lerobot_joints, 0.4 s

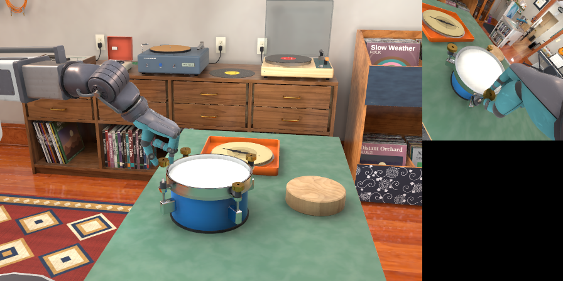R joints 42 95 96 27 -68 -46, 585 -370 180, 1 1 -100, 100 0 1, 5, tips 15 29 121, 16 65 123, 7 32 71, -8 28 65, -17 31 57. Torso joints 609. Base. Camera 449 -1343 592, 24 91 -35, 97 -25 0
{"j1.pos": 42.4, "j2.pos": 94.8, "j3.pos": 96.0, "j4.pos": 26.5, "j5.pos": -68.0, "j6.pos": -46.3, "grip.pos": 5, "thumb_x.pos": 15.4, "thumb_y.pos": 28.6, "thumb_z.pos": 121.4, "index_x.pos": 15.9, "index_y.pos": 64.6, "index_z.pos": 122.6, "middle_x.pos": 6.8, "middle_y.pos": 31.9, "middle_z.pos": 70.9, "ring_x.pos": -7.6, "ring_y.pos": 28.3, "ring_z.pos": 64.5, "little_x.pos": -16.9, "little_y.pos": 30.7, "little_z.pos": 56.7, "t1.pos": 608.8, "forward.pos": 0.0, "left.pos": 0.0, "turn_left.pos": 0.0}

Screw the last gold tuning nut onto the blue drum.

{"j1.pos": 42.4, "j2.pos": 94.4, "j3.pos": 96.3, "j4.pos": 26.2, "j5.pos": -67.8, "j6.pos": -46.5, "grip.pos": 0, "thumb_x.pos": 16.3, "thumb_y.pos": 41.8, "thumb_z.pos": 116.9, "index_x.pos": 17.6, "index_y.pos": 51.6, "index_z.pos": 119.6, "middle_x.pos": 6.8, "middle_y.pos": 31.8, "middle_z.pos": 70.6, "ring_x.pos": -7.7, "ring_y.pos": 28.3, "ring_z.pos": 63.3, "little_x.pos": -16.4, "little_y.pos": 30.7, "little_z.pos": 57.2, "t1.pos": 608.8, "forward.pos": 0.0, "left.pos": -0.2, "turn_left.pos": 0.0}
